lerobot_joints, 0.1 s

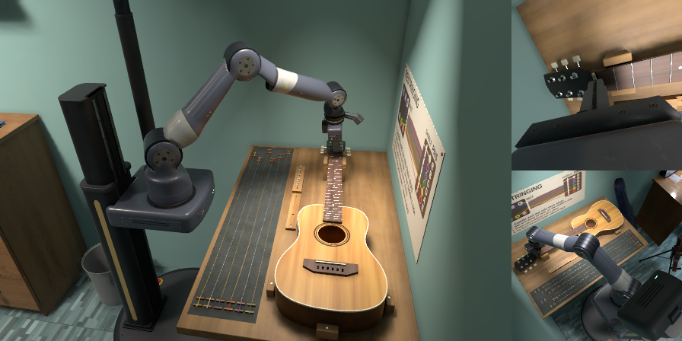R joints -27 53 58 7 60 23, 596 297 109, 10 17 -98, 1 -99 -17, 4. Torso joints 527. Base. Camera 569 -975 816, -18 82 -54, 98 19 -4
{"j1.pos": -26.7, "j2.pos": 52.6, "j3.pos": 58.4, "j4.pos": 7.4, "j5.pos": 59.6, "j6.pos": 23.2, "grip.pos": 4, "t1.pos": 527.1, "forward.pos": 0.0, "left.pos": 0.0, "turn_left.pos": 0.0}

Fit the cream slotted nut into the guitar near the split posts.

{"j1.pos": -26.6, "j2.pos": 52.9, "j3.pos": 58.4, "j4.pos": 7.5, "j5.pos": 59.2, "j6.pos": 23.1, "grip.pos": 0, "t1.pos": 527.1, "forward.pos": 0.0, "left.pos": 0.0, "turn_left.pos": 0.0}
